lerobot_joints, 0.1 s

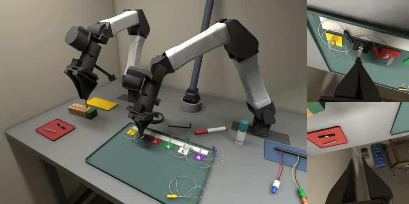R joints -2 -20 122 39 89 0, 360 -309 139, 62 -1 -78, 3 100 1, 19. L joints 58 30 88 41 107 54, 319 -81 29, 43 -14 -89, 4 99 -13, 0. Camera 751 217 422, -77 -44 -46, -49 87 -1
{"right_j1.pos": -1.9, "right_j2.pos": -19.7, "right_j3.pos": 121.8, "right_j4.pos": 39.5, "right_j5.pos": 89.5, "right_j6.pos": 0.0, "right_grip.pos": 25, "left_j1.pos": 57.7, "left_j2.pos": 29.7, "left_j3.pos": 88.2, "left_j4.pos": 40.9, "left_j5.pos": 106.7, "left_j6.pos": 53.8, "left_grip.pos": 0}

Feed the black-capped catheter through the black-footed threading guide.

{"right_j1.pos": -1.9, "right_j2.pos": -19.7, "right_j3.pos": 121.8, "right_j4.pos": 39.5, "right_j5.pos": 89.5, "right_j6.pos": 0.0, "right_grip.pos": 25, "left_j1.pos": 57.9, "left_j2.pos": 29.6, "left_j3.pos": 88.4, "left_j4.pos": 40.8, "left_j5.pos": 106.8, "left_j6.pos": 53.8, "left_grip.pos": 28}
